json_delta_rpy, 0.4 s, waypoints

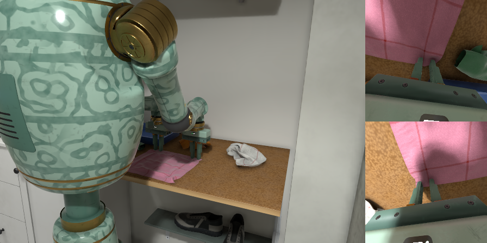R 501 -59 14, 1 0 -100, -14 99 0, 18. L 475 131 14, 0 1 -100, -13 99 1, 18. Base. Camera -384 -652 440, 77 58 -25, 60 -80 1

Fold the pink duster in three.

{"right": {"position": {"x": -0.8, "y": 5.5, "z": -2.5}, "rotation": {"roll": 0.0, "pitch": -0.1, "yaw": 0.0}, "grip": 0.07}, "left": {"position": {"x": 0.6, "y": -6.7, "z": -2.8}, "rotation": {"roll": -0.2, "pitch": 0.0, "yaw": 0.0}, "grip": 0.07}, "base": {"forward": 0.0, "left": 0.1, "turn_left": 0.0}}
